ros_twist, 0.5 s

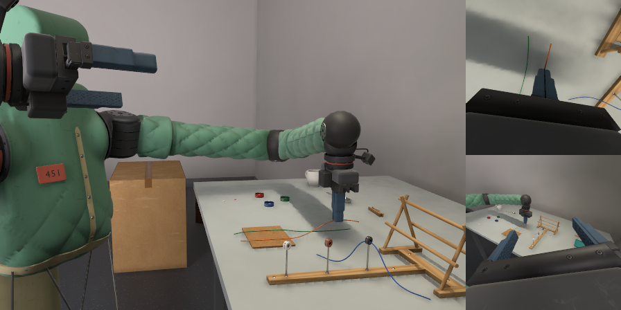R 628 -263 1160, 43 90 -7, 85 -37 37, 110. L 741 298 852, 0 4 -100, 65 -76 -3, 0. Camera 1006 -643 1155, -50 85 -16, 86 51 0

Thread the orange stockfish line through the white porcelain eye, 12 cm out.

right_twist: {linear: {x: 0.000, y: 0.001, z: 0.000}, angular: {x: 0.00, y: 0.00, z: 0.00}}
right_gripper: {position: 0.110}
left_twist: {linear: {x: -0.008, y: -0.021, z: 0.076}, angular: {x: 0.09, y: -0.02, z: -0.21}}
left_gripper: {position: 0.000}
